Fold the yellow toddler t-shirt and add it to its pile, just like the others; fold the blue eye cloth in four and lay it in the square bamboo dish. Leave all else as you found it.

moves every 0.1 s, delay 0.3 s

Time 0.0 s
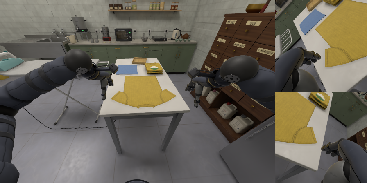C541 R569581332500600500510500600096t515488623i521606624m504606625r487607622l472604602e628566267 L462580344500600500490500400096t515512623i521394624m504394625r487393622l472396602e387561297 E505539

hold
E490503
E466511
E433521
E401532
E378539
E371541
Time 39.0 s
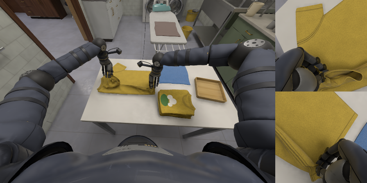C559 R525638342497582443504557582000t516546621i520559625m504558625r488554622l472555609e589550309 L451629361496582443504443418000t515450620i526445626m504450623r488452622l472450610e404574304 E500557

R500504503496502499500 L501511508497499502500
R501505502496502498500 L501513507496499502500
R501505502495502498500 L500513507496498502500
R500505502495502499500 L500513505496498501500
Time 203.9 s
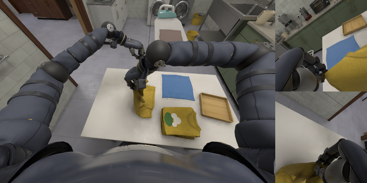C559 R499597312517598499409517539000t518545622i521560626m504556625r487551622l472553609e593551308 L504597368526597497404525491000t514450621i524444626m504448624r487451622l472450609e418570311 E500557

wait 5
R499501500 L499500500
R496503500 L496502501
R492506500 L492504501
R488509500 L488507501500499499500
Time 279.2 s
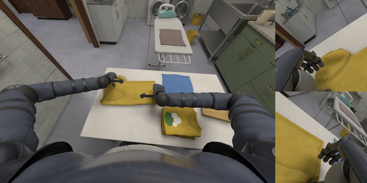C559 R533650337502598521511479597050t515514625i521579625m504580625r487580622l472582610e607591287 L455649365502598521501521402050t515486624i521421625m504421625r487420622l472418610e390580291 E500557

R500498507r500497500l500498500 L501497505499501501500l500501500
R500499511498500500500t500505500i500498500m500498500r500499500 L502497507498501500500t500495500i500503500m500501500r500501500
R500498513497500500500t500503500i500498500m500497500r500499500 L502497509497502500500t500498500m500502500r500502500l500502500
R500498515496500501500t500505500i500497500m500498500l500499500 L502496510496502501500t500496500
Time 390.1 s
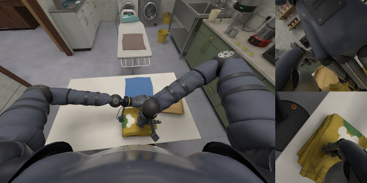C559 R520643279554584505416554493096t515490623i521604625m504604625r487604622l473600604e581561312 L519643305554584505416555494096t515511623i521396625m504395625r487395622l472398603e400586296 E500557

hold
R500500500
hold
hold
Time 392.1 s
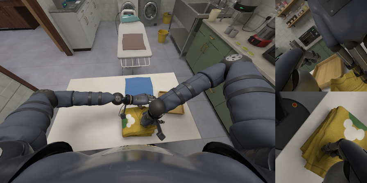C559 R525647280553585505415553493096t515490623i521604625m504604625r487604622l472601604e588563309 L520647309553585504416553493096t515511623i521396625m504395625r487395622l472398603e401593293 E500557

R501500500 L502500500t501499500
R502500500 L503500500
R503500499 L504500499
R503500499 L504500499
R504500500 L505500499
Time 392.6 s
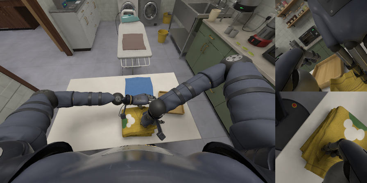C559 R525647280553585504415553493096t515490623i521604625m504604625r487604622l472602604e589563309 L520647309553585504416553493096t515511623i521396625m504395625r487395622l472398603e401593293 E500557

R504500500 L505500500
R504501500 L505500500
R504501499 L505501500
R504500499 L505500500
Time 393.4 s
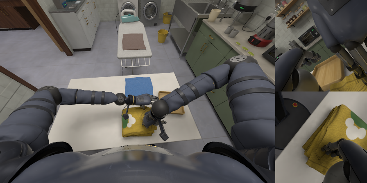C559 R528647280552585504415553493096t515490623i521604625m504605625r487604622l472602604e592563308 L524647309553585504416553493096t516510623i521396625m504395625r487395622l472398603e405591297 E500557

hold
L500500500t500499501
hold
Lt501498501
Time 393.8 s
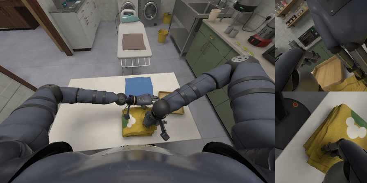C559 R529647280552585504415553493096t515490623i521604625m504605625r487604622l472602604e593562307 L525647309553585504416553493096t515513621i521396625m504395625r487395622l472398603e406590298 E500557

Lt500499500
Lt500501499
R500501500 L500501500t500502499
R500502500
L500502500
hold
R501501500 L501501499
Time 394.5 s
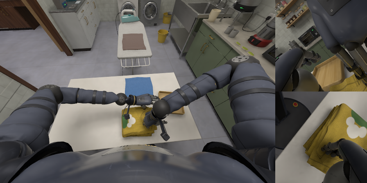C559 R529647280552585505415553493096t515490623i521604625m504605625r487604622l472602604e593562307 L525648309553585504416553493096t515513622i521396625m504395625r487395622l472398603e406590298 E500557

R502501500 L502500499
R503501500 L504500500
R504500500 L505500500
R505500500 L505500500
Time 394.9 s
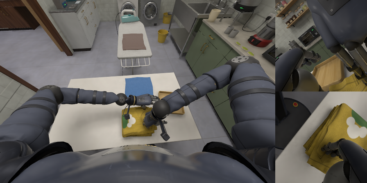C559 R529648280552585505415553493096t515490623i521604625m504605625r487604622l472602604e593563307 L526648309553585504416553493096t515513622i521396625m504395625r487395622l472398603e406591298 E500557

R505500500i500499500m500499500 L504500500
R504500500 L503500500
L502500500t499500500
R501501500
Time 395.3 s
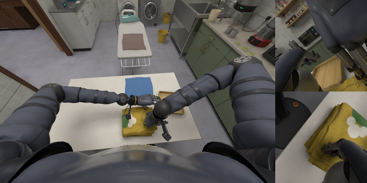C559 R531648280552585504415552493096t515490623i521604625m504605625r487604622l472602604e594562307 L527648309553585504416553493096t515515621i521396625m504395625r487395622l472398603e408590299 E500557

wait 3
Ri500499500
Ri500498500
Ri500497501
Ri500495501 Lt501500500
Ri500494502
Ri500494501
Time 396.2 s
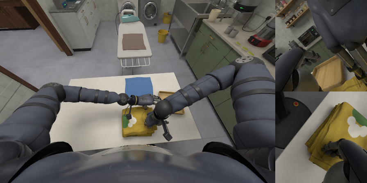C559 R531648280552585505415552493096t515490623i521603624m504604625r487604622l472602604e595562306 L528648309553585504416553493096t514515621i521396625m504395625r487395622l472398603e409589300 E500557

Ri500496501
Ri500496501
Ri500501500 Lt499500500
Ri500506499
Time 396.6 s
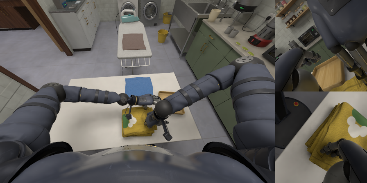C559 R531648280552585504415553493096t515490623i521597626m504604625r487604622l472602604e595562306 L528648309553585504416553493096t515515621i521396625m504395625r487395622l472398603e409589300 E500557

Ri500509498
hold
Ri500504499
Ri500503499
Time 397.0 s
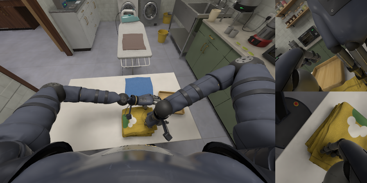C559 R531648280552585505415553493096t515490623i521599626m504604625r487604622l472602604e595562306 L528648309553585504416553493096t514515621i521396625m504395625r487395622l472398603e409590300 E500557

hold
hold
R500501500i501504499m500500501
Ri500503499 L500501500
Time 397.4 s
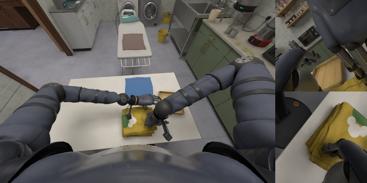C559 R531648280552585505415553493096t515490623i521603625m504604625r487604622l472602604e595562306 L528648309553585504416553493096t514515621i521396625m504395625r487395622l472398603e409589300 E500557

Ri500502499 L501501500
R501501500
R502501500 L502500500
R503501500i501502500 L504501500
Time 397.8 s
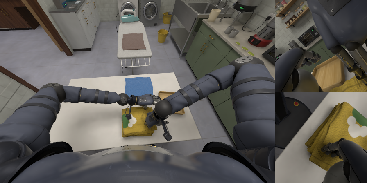C559 R531648280552585505415553493096t515490623i521603625m504604626r487604622l472602604e595562306 L528648309553585504416553493096t514515621i521396625m504395625r487395622l472398603e409590300 E500557

R505501500 L505501500
R506501500 L506500500t500499500
R506501500m500499499 L506500499
R505501500 L506500499
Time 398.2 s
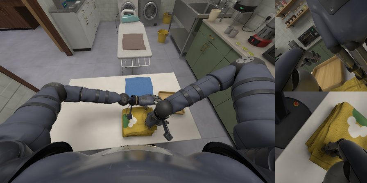C559 R532648280552585505415552493096t515490623i521604625m504605626r487604622l472602604e596562306 L529648309553585504416553493096t514516620i521396625m504395625r487395622l472398603e410590301 E500557

R504499500m500498500 L505498499500500501500
R502496500i500499500 L503495500500500503500t501499501
R501492500500500500500e500491501 L503492500499500505500
R501489500500500501500 L502492500499500507500t501498502
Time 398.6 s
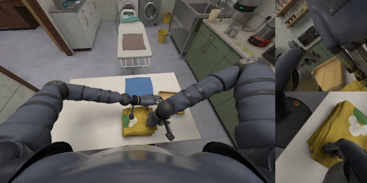C559 R534648280552585505415552493096t515490623i521605624m504605625r487604622l472602604e598562305 L531648309553585504415553493096t514516620i521396625m504395625r487395622l472398603e413588302 E500557

R501488499m500501500 L501491501499500509500t500497502
R501488499499500501500 L500491501499500509500
R501489500499500502500 L500492501500500508500t500498501
R500491500 L500493500500500507500
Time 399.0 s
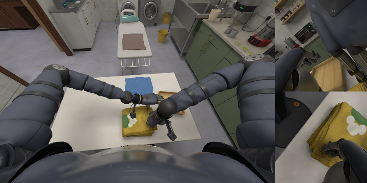C559 R534645279552586504415552493096t515490623i521604624m504603625r487604622l472602604e599559304 L532646309546589504411546493096t515513622i521396625m504395625r487395622l472398603e420574311 E500557

R500494500 L501495500500500505500
R500497500
hold
hold
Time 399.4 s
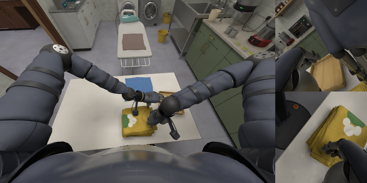C559 R534640279550587504414550493096t515490623i521604624m504604625r487604622l472602604e601556303 L531642309535593503407536492096t515511624i521396625m504395625r487395622l472398603e430556316 E500557

hold
hold
R500499500500500501500i500499501m500499500 L497498500499500502500t500499501i500502501r500501500
R501497500t500502501i500498501m500498500r501499500l499500500 L494497501498500504500t500494501i500505501m500502500r500503500l500501501
R501495500500500502500l499500500 L493495501498500505500t500499501i500502501m500501500
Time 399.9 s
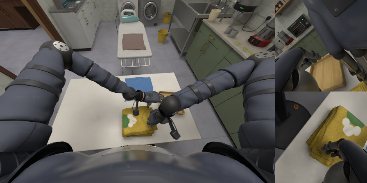C559 R535640279550587504414550493096t515490623i521604624m504604625r487604622l472602604e602555303 L532642309534594503406535492096t515511623i521396625m504395625r487395622l472398603e433554317 E500557

R501495500500500502500t500503501i500497501m500498500r500497500l500499500 L493494502499500505500t500492502i500503501m500503500r500503500l500502501
R501494501500501503500m500498500 L491494503498500505500t500498500i500497499m500503500
R502494502500501503500t500503500i500497500m500497500r500497500l501500500 L489494503498501506500t500496501m500501500r500503500l500502501
R502494502500500503500t500504501i500498500m500499500l500502499 L489494504498501507500t500488502i500502500m500503500l500502501
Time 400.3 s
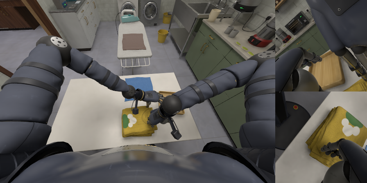C559 R535639279549587504413549493096t515491624i521603625m504603625r488604622l472601604e603554302 L529641309530595501405530492093t515508624i521402627m504397625r487398622l472399604e434549317 E500557

R501494502500500503500t500502500m500497500r500497500l499500500 L488494505497500508500t500499500i500501499m500505500r500504500l500501501
R501493503500501503500t500503501i500499500m500498500 L487494507497500508500i500502498r500504500l500501501
R502493504500501503500t500510501i499496501m500497500r500496500l500499501 L486494508497501509500t500502498i500501498m500505500r500504500l500502501
R502494505500501503500t500501500i500499500m500499500 L485495509497501509500t500501499i500503498m500505500r500504500l500504502
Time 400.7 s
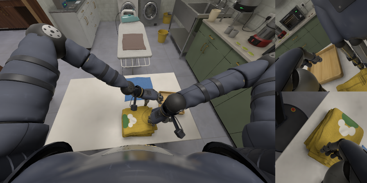C559 R535636280545589503411545494090t515495625i521599626m504600625r488600622l473599605e607553299 L525639311522598499403521492084t515501626i521404627m504399625r487401622l472401605e435541316 E500557

R501495506500501504500t500506500i500497500m500497500r500496500l500499501 L484496509497500509500t500495499i500501499m500505500r500504500l500506503
R501496507500501504500t500496498i500501499m500497500 L482498511498497508500t500497500i500503500m500505500r500504500l500504502
R502496508501501504500t500499499i500498499m500495500r500496500l500497501 L481499514499494506500t500497500i500504500m500505500r500504500l500504501
R502497509501503505500t500500499i500497499m500495500l500498501 L479500520501491504500t500496500i500504500m500505500r500504500l500504501
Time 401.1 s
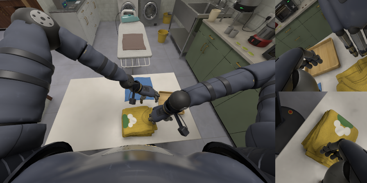C559 R536634282541591503409541495080t515502626i521596626m504597625r488596622l473596606e611551295 L518636314509599494401508492078t515500625i521408626m504406625r487406622l472403606e436533314 E500557

R501499511501505505500t500504500i500496500m500495500r500495500l500497501 L477500526502488502500t500492500i500504500m500505500r500504500l500505501
R502500518501508505500t500504500i500494500m500495500 L475500533502487501500t500497500i500504500m500505500r500504500l500502500
R502500526501511506500t500504500i500494500m500495500r500495500l500496501 L475501538502487502500t500497500i500504500m500505500r500504500l499499499
R502501534502513507500t500504500i500495500m500496500r500496500e510500488 L475502542502487502500t500497500i500504500m500504500r500505500l499497498
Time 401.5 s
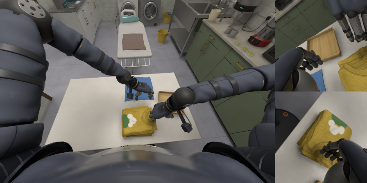C559 R536632285534594503406534497078t515500625i521594625m504592625r488592622l473591608e616550290 L510636320500600493401499484069t515496625i521412626m504412625r487411622l473412610e435527313 E500557

R503502540502513507500t500504500i500494500m500495500r500495500l500495500e506499492 L476501544502487502500t500493500i500504500m500505500r500505500l499501498e486505499
R503502547502513507500t500504500i500495500m500496500r500496500e503500496 L477501543502486502500t500496500i500505500m500504500r500505500l499503498e486509500
R502502551502513507500t500504500i500495500m500495500r500495500l499496500 L478501543503485502500t500496500i500505500m500505500r500505500l499496499e492509501
R502502553503513506500t500504500i500495500m500495500r500496500l499497500 L481502539503486501500t500496500i500505500m500504500r500505500l500490499e497506501
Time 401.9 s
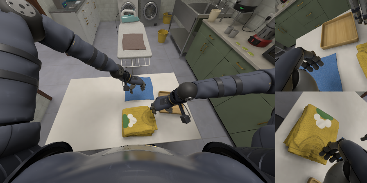C559 R537632296526597500404526512066t515505625i521587625m504586625r488586622l473588609e621551285 L499636336499600496406498465058t515491625i521417626m504419625r488417622l473417611e430527312 E500557

R502502554503512506500t500504500i500495500m500495500r500495500l500495500 L484502534502487501500i500505500m500504500r500504500l500492499e501505502
R503502553502512507500t500504500i500495500m500496500r500496500 L487501530502487501500t500496500e503504502
R502503551502513507500t500504500i500495500m500495500r500495500l500496500 L488502526501487500500t500498500i500501500m500501500r500502500e503505502
R501503546503513506500t500504500 L489503524500488500500t500493499i500504500m500502500e503506502
